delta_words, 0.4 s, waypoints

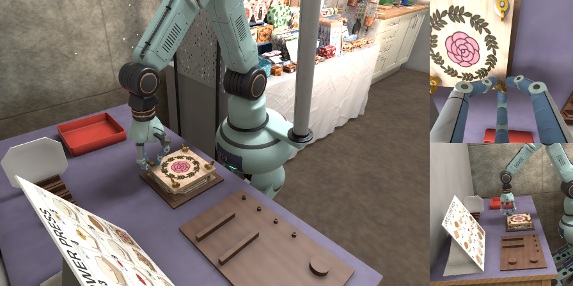R -181 495 656, -1 100 0, -96 0 -27, 18, tips 0 -18 147, 15 9 146, -13 10 146. Base. Camera 560, 1 54 84, 100 -1 0

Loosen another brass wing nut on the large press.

R right 6 away 1 ccw 43 close 1t500500500i500500500m501498499 B500500500
